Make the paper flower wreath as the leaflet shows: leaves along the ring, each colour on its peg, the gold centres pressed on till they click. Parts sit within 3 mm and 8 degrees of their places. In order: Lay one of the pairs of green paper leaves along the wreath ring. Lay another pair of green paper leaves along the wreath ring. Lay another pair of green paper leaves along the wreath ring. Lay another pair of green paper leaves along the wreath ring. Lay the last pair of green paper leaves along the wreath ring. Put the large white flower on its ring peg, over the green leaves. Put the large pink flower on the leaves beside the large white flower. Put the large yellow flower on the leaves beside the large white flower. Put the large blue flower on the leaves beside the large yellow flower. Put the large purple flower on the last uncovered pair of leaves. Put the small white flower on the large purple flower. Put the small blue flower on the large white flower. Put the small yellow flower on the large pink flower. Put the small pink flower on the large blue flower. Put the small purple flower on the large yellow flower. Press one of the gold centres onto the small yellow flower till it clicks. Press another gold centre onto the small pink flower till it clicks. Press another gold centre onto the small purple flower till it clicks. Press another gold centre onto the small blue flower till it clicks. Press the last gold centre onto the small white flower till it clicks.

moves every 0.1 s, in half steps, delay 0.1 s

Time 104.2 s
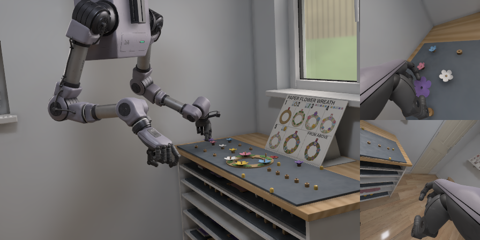C509 R481593587500600500585500448023t515521609i523573610m505543574r489540566l473537559e391544641 L533616780500600500486500401023t515480608i523427609m505457568r488459561l473461555e455542770

L574500420502516499500
L574500420502516499500
L574500420500514500500
L577500421499514498500
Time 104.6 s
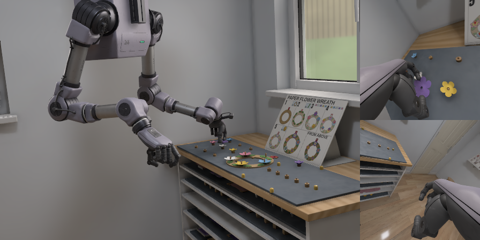C509 R481593587500600500585500448023t515521609i523573610m505543574r489540566l473537559e391544641 L549616763499600501474500403023t515480608i523427609m505457568r488459561l473461555e466550752

L573500423499514498500
L572500421500514500500
L574500420500516500500
L574500420499516498500
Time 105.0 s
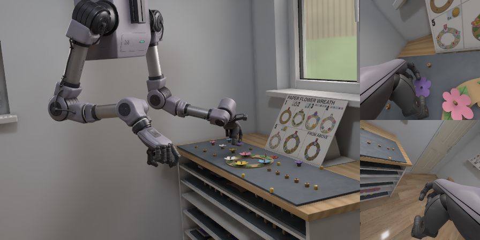C509 R481593587500600500585500448023t515521609i523573610m505543574r489540566l473537559e391544641 L565616746499600500465500407023t515480608i523427609m505457568r488459561l473461555e479552737

L574500420499514498500
L573500423499514498500
L566502430500514500500
L554504441500512500500
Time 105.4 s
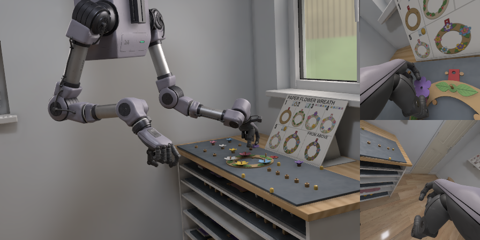C509 R481593587500600500585500448023t515521609i523573610m505543574r489540566l473537559e391544641 L581616729500600500454500411023t515480608i523427609m505457568r488459561l473461555e494549723

L538506457
L523508475499504498500
L508512491
L502514499
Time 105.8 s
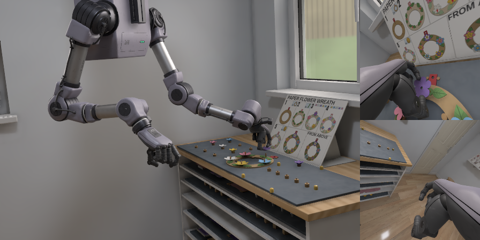C509 R481593587500600500585500448023t515521609i523573610m505543574r489540566l473537559e391544641 L589618721500600500450500414023t515480608i523427609m505457568r488459561l473461555e500547718

L500510500
hold
L500500500
hold
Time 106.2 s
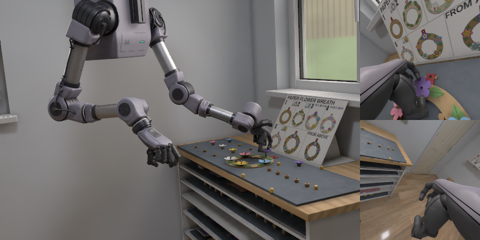C509 R481593587500600500585500448023t515521609i523573610m505543574r489540566l473537559e391544641 L589619721500600500450500414023t515480608i523427609m505457568r488459561l473461555e500546718

hold
L502502499
L502506499
L502508499
L500510500
L500514500
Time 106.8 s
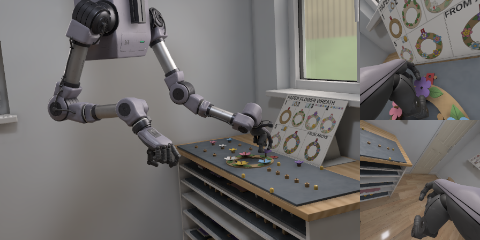C509 R481593587500600500585500448023t515521609i523573610m505543574r489540566l473537559e391544641 L589621721500600500450500414023t515480608i523427609m505457568r488459561l473461555e501546718

L500518500
L500516500
L500514500t501498500i500502499
L500508500t500500501i500501500m500500501r500500501l500500501
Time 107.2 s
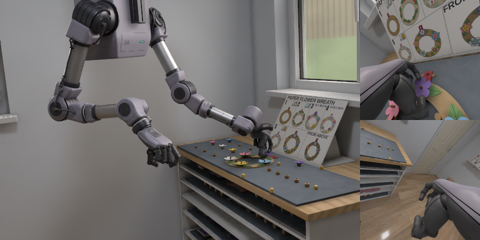C509 R481593587500600500585500448023t515521609i523573610m505543574r489540566l473537559e391544641 L589624721500600500450500414023t515480608i523427609m505457568r488459561l473461555e503545717

Lt500503501i500498501m500500504r500501503l500501503
L500500500t500505501i500496501m500500506r500501505l500501504
Li500495501
Lt500503500
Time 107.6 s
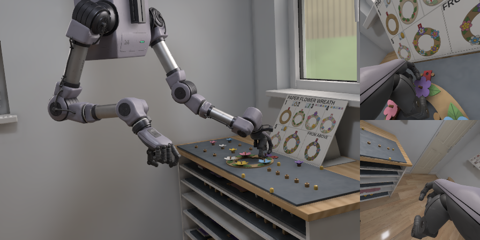C509 R481593587500600500585500448023t515521609i523573610m505543574r489540566l473537559e391544641 L589625721500600500450500414028t515483609i524424610m505457573r489460565l473462559e503545717

Li500499500
hold
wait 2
L500478500
L498458504t500499499i500502499
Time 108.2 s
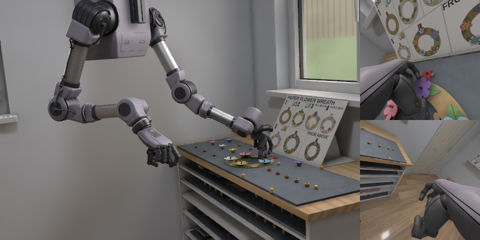C509 R481593587500600500585500448023t515521609i523573610m505543574r489540566l473537559e391544641 L589625721500600500450500414030t515485609i524422610m505457574r489460566l473462559e502546717

L489458520500504500500t500495499i499505499
L474470543500508500500
L459484565501514502500t500499500i500502500
L447494581501518502500t501498500i500503499m500500498r500500498l500500499
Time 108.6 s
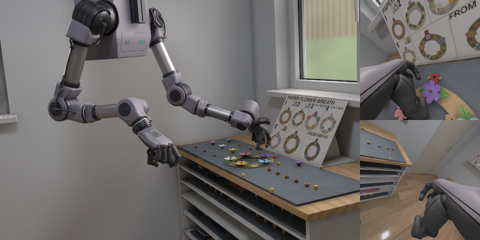C509 R481593587500600501585500448023t515521609i523573610m505543574r489540566l473537559e391544641 L585616727500600500446500416024t515481608i523427610m505457574r489460566l473462559e492550726

L442500591500520500500t500501500i500501500m500500499r500501500l500500501
L437500596500520500500t500498500i500502500m500500499r500500499l500500499
L437500599500520500500t500499500i500499500m500500501r500500501l500500501
L440500597500520500500
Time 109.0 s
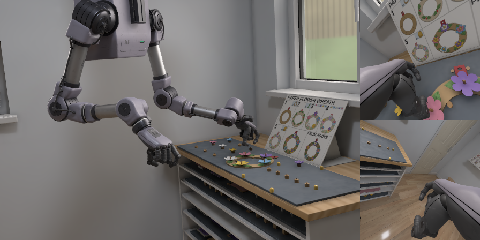C509 R481593587500600501585500448023t515521609i523573610m505543574r489540566l473537559e391544641 L572616746500600500434500424023t515480608i523428609m505457573r489460565l473462559e475551747

L438500598500520500500i500499500
L438500598500520500500
L439502595500520500500
L440502597500520500500
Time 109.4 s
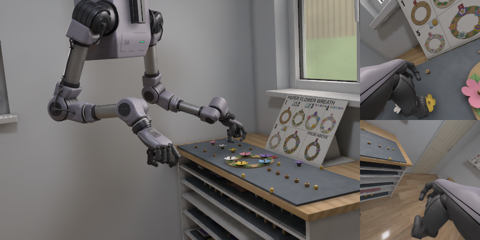C509 R481593587500600501585500448023t515521609i523573610m505543574r489540566l473537559e391544641 L559616767500600500424500435022t516479608i523427609m505457574r489460566l473462560e462542771

L445504589500520500500
L454508573500516500500
L468512548498510501500
L482512529498506501500
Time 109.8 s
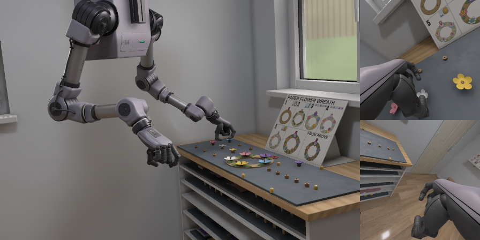C509 R481593587500600501585500448023t515521609i523573610m505543574r489540566l473537559e391544641 L548617785500600501416500446022t516479608i523427609m505457574r489460566l473462560e457530788

L494506513
L498502504
hold
hold
L500512500
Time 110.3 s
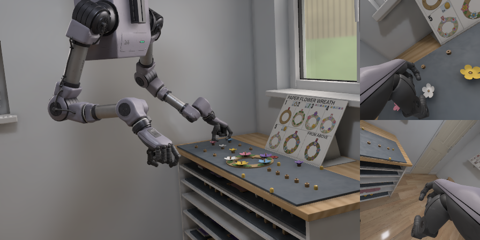C509 R481593587500600500585500448023t515521609i523573610m505543574r489540566l473537559e391544641 L547619787499600500415499447022t516479608i523427609m505457574r489460566l473462560e456529789

L500524500501500497500
L500528500
L500526500500500500500
L501518502
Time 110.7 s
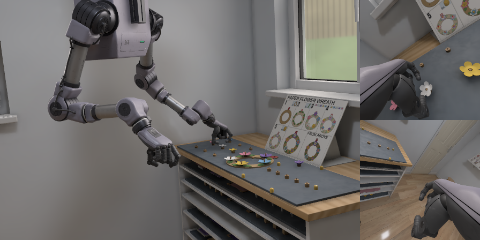C509 R481593587500600500585500448023t515521609i523573610m505543574r489540566l473537559e391544641 L546623787500600500415500447022t516479608i523427609m505457574r489460566l473462560e457533785

L502510499
hold
hold
Lt500498500i500501500
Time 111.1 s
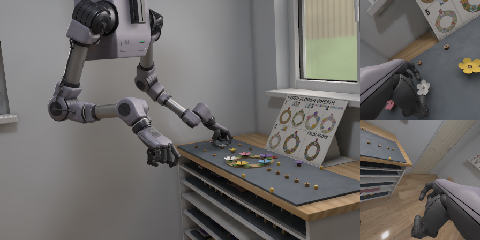C509 R481593587500600500585500448023t515521609i523573610m505543574r489540566l473537559e391544641 L547625787500600500415500447022t516479608i523427609m505457574r489460566l473462560e457534783

Lt500495500i500505500
Lt500492500i499508500
Lt500490500i499510500
Lt500501500i500501500r500500499l500500499
Lt500502499m500500497r500500497l500500497
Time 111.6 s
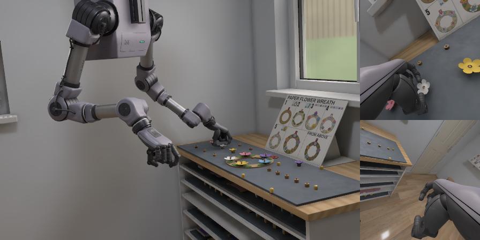C509 R481593587500600500585500448023t515521609i523573610m505543574r489540566l473537559e391544641 L547625787500600500415500447012t515473609i523435610m505457574r489460566l473462560e457534784

Lt501499499i500501499
Lm500500497r500500497l500500497
Lm500500497r500499498
Lt500498500i500502500r500499498l500499498
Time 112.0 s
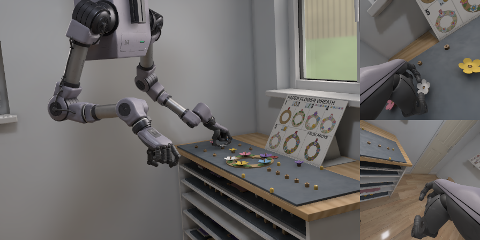C509 R481593587500600500585500448023t515521609i523573610m505543574r489540566l473537559e391544641 L547625787500600500415500447012t516473608i523435609m505456571r489460562l473462556e457534784

hold
Lm500500499
L498494501t501497499i500502499
L498488501
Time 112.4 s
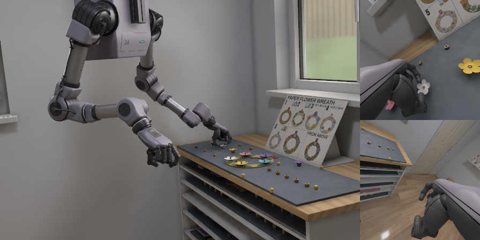C509 R481593587500600500585500448023t515521609i523573610m505543574r489540566l473537559e391544641 L547625787500600500415500447012t515473608i522435609m505456568r489459561l473461555e457533784

L500482500
L502474496
L514466480500498500500
L525464460500494500500t500498500
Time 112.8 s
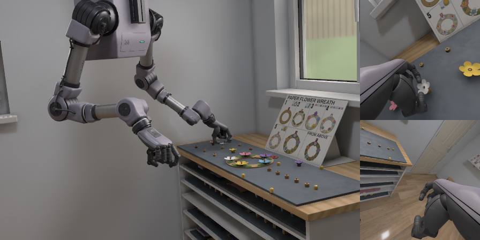C509 R481593587500600500585500448023t515521609i523573610m505543574r489540566l473537559e391544641 L547620787500600500415500447011t516472608i522435609m505456568r489459561l473461555e457531787

L540476438500492500500
L551492420500490500500
L558500412500488500500
L560500408500486500500
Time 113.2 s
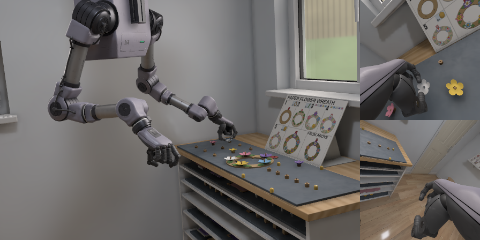C509 R481593587500600500585500448023t515521609i523573610m505543574r489540566l473537559e391544641 L556616772500600500419500442011t515472608i522436609m505456568r489459561l473461555e462542773

L560500408500488500500
L559500406500488500500
L559500406500488500500
L561500405500486500500
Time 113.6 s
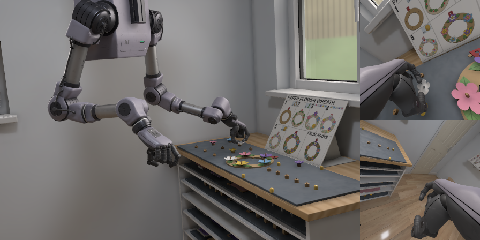C509 R481593587500600500585500448023t515521609i523573610m505543574r489540566l473537559e391544641 L569616752500600500425500434011t515472608i522436609m505456568r489459561l473461555e473551750

L561498405500486500500
L559498406500488500500
L553502416500490500500
L546506427500490500500
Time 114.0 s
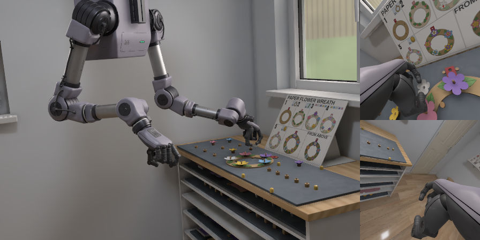C509 R481593587500600500585500448023t515521609i523573610m505543574r489540566l473537559e391544641 L582616732500600500431500427011t515472608i522436609m505456568r489459561l473461555e488551729

L532506452502492499500
L519506473
L507512489
L501514497
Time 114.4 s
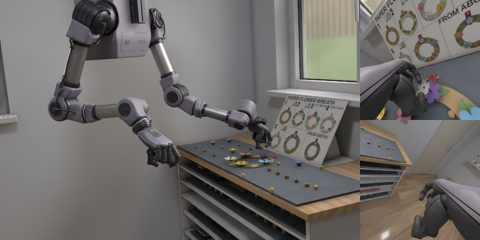C509 R481593587500600500585500448023t515521609i523573610m505543574r489540566l473537559e391544641 L588618723500600501435501424011t515472608i522436609m505456568r489459561l473461555e495549722

L498510501
hold
hold
hold
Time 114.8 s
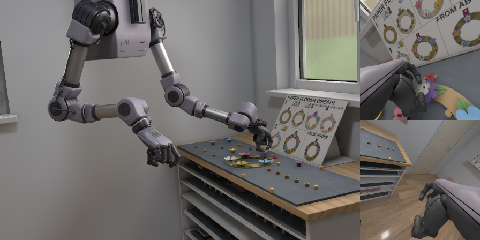C509 R481593587500600500585500448023t515521609i523573610m505543574r489540566l473537559e391544641 L588619723500600500435501424011t515472608i522436609m505456568r489459561l473461555e495549722

L500504500498498501500
L500508500
L501510502
L500510500
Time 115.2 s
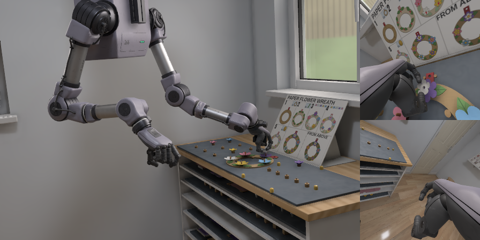C509 R481593587500600500585500448023t515521609i523573610m505543574r489540566l473537559e391544641 L588621723500600500435500424011t515472608i522436609m505456568r489459561l473461555e496548722

L500512500
L500512500
L500510500
L500508500t500498499i500501500
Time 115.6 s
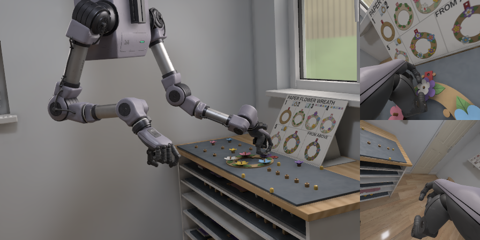C509 R481593587500600500585500448023t515521609i523573610m505543574r489540566l473537559e391544641 L588623723500600500435500424011t515472608i522436609m505456568r489459561l473461555e497548722

Lt500499500
L500502500t500501500i500499500
hold
Lt500502500i500498500
